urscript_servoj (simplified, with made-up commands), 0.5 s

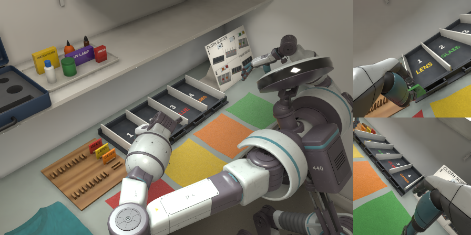R joints 31 63 35 130 82 -93 5, 522 -447 177, 0 -1 -100, 92 39 0, 119, tips 21 -14 152, 30 130 154, 6 130 155. L joints 116 75 -80 137 56 -76 67, 611 279 99, 1 0 -100, -100 -4 -1, 2, tips 22 -46 152, 30 -69 154, 5 -70 154. Torso joints 311. Base. Camera -193 963 1131, 53 -57 -63, -72 -69 2
right: servoj([0.5477, 1.1020, 0.6051, 2.2761, 1.4298, -1.6300, 0.0907])
right: rq_move(0)
right: set_thumb([0.021, -0.014, 0.152])
right: set_index([0.030, 0.130, 0.154])
right: set_middle([0.006, 0.130, 0.155])
left: servoj([2.0250, 1.3148, -1.3961, 2.3860, 0.9706, -1.3319, 1.1687])
left: rq_move(250)
left: set_thumb([0.022, -0.046, 0.152])
left: set_index([0.030, -0.069, 0.154])
left: set_middle([0.005, -0.070, 0.154])
set_torso([0.311])
set_base([0.000, 0.000, 0.0000])

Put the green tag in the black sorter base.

right: servoj([0.5533, 1.1057, 0.6087, 2.2753, 1.4377, -1.6327, 0.0942])
left: servoj([2.0409, 1.0852, -1.3993, 2.3955, 0.9280, -1.4972, 1.3425])
left: rq_move(255)
left: set_thumb([0.024, -0.069, 0.143])
left: set_index([0.029, -0.053, 0.148])
left: set_middle([0.006, -0.062, 0.150])
set_torso([0.307])
set_base([0.000, 0.000, 0.0003])
